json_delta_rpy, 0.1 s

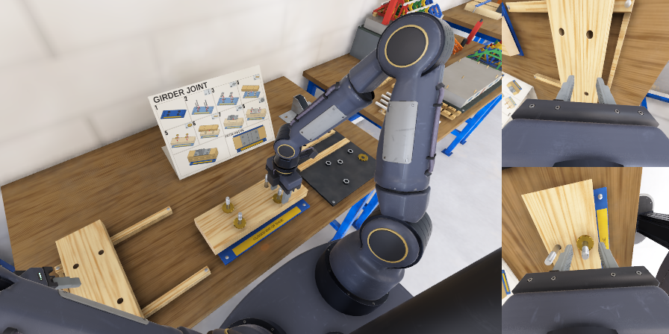R 362 -182 81, 0 0 -100, -100 9 0, 49. L 431 408 98, 12 -42 -90, 5 91 -42, 42. Base. Camera 43 192 760, 51 -41 -76, -59 -80 3

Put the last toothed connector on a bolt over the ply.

{"right": {"position": {"x": 1.9, "y": -11.2, "z": 15.7}}}
